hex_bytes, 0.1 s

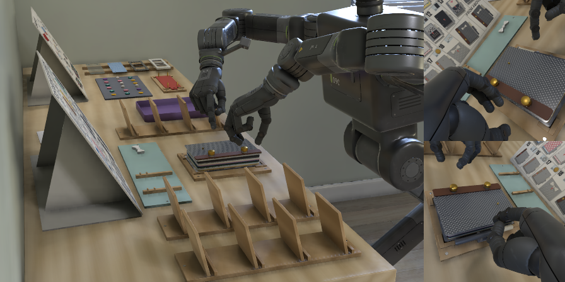R 19 468 1496, 28 95 -15, -46 -1 -89, 0, tips 32 78 94, 28 110 122, 5 40 64, -10 37 59, -22 38 55. L 81 449 1293, 0 100 9, 98 2 -22, 25, tips 18 -27 124, 24 -66 125, 6 -66 125, -10 -40 61, -22 -40 55. Base. Camera 531, 0 33 94, 100 0 0

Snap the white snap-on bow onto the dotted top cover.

8098077FB800800800FFF8008008008008008008008008008008008008008008006ED87C7778258A2850BAF80080080080080080080080080080080080080680B813800800800
